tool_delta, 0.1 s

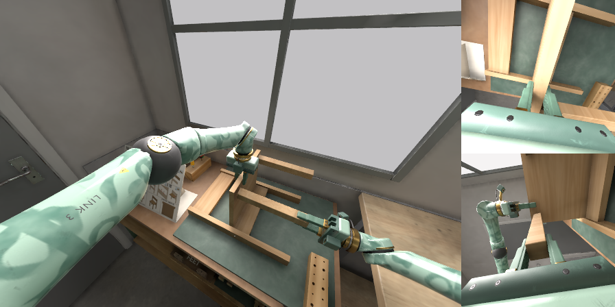R 228 475 281, -89 -1 46, 4 99 10, 32. L 43 460 440, -1 100 0, 89 0 -46, 20. Base. Head 3 36. Camera 734, 0 59 81, 100 0 0

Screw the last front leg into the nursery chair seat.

R500501500500500560490 L500501500500500501480 B500500500
